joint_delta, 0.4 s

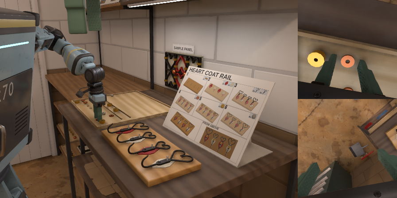R joints 147 57 -101 98 -60 113 -135, 380 -335 458, 0 0 -100, 0 100 0, 110. L joints 59 96 -82 128 70 -60 64, 243 451 23, 0 0 -100, -45 89 0, 41. Torso joints 502. Base. Camera 453 -714 457, 3 96 -29, 100 -4 -2

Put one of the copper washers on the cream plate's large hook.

L500500500499500500500476 B500500500
